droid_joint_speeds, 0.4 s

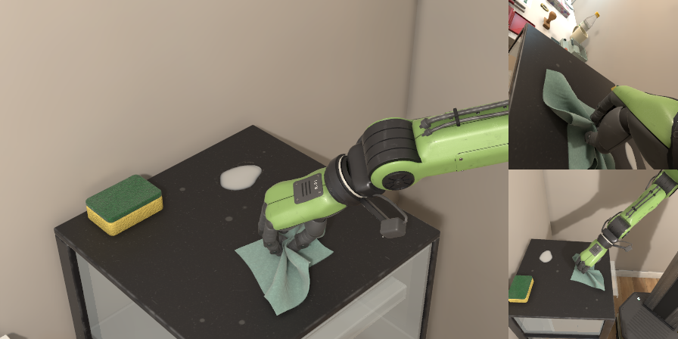R joints -15 22 91 -33 2, 410 -348 15, 12 -33 -94, 99 11 9, 0, tips 17 39 123, 21 56 124, 5 51 126, -12 50 122. Torso joints 938. Camera 404 523 768, 5 -81 -58, -100 -4 -2

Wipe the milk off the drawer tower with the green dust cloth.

[-0.05, 0.10, 0.19, -0.10, 0.26, 1.00, -0.003, -0.031, 0.016, 0.001, 0.018, 0.009, 0.000, 0.006, 0.006, 0.000, -0.004, 0.000, 0.000]
